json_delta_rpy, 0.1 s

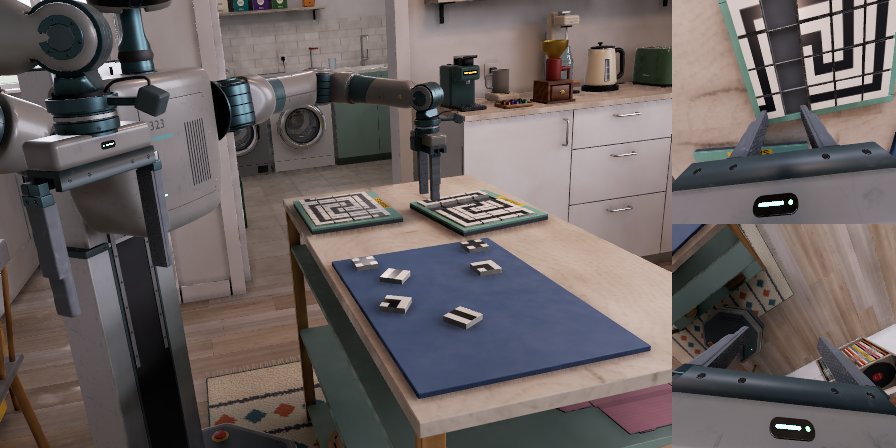R 397 -450 259, 0 0 -100, 0 -100 0, 128. L 393 638 59, 0 0 -100, 69 -72 0, 60. Base. Camera 913 -889 509, -45 84 -31, 89 45 -7

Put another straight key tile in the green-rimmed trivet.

{"left": {"position": {"x": 9.4, "y": -21.7, "z": 0.2}, "rotation": {"roll": 0.2, "pitch": 0.1, "yaw": -2.3}}}
